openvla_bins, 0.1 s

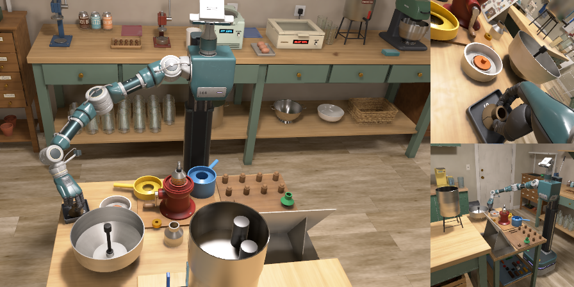R -555 245 1648, -10 83 54, 76 42 -50, 24, tips 15 27 124, 23 66 125, 6 66 125, -10 43 56, -22 42 51. Base. Camera 1209, 8 -83 -56

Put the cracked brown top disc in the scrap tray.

129 128 128 128 128 128 26 126 125 129 128 129 129 128 129 129 128 128 128 128 128 128 128 128 128
